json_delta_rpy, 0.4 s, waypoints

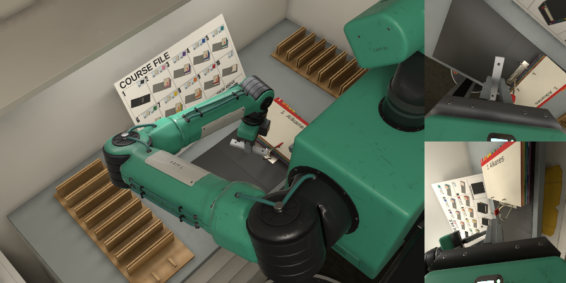R 328 -177 971, 86 -1 -50, -50 1 -86, 0. L 420 -93 979, 0 1 -100, 37 -93 -1, 17. Base. Camera -86 574 2086, 42 -43 -79, -72 -70 0

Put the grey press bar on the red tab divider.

{"right": {"position": {"x": 0.0, "y": -0.3, "z": -0.1}}, "left": {"position": {"x": 17.9, "y": -126.0, "z": -14.1}, "rotation": {"roll": -0.5, "pitch": -0.1, "yaw": -21.4}, "grip": 0.00}, "base": {"forward": 0.1, "left": 0.0, "turn_left": 0.0}}
